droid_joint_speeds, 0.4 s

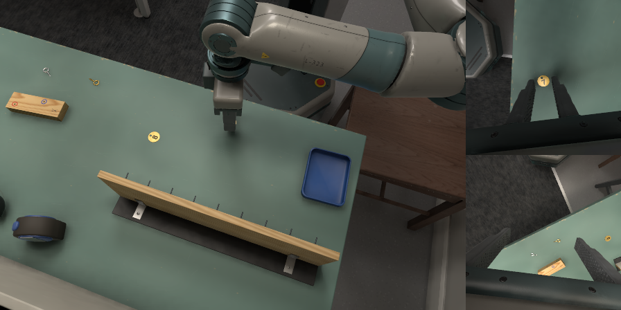R joints 112 5 -93 68 -69 97 -116, 642 49 220, 0 0 -100, 0 100 0, 128. L joints 88 64 -84 113 91 -95 11, 530 386 25, 0 0 -100, 62 79 0, 33. Torso joints 568. Camera 724 662 620, -23 -31 -92, -82 58 1

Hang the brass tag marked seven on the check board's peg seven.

[0.00, 0.00, 0.00, 0.00, 0.00, 0.00, 0.00, 0.00, -0.07, 0.00, -0.02, -0.04, -0.02, 0.06, -0.02, 0.74, 0.000]
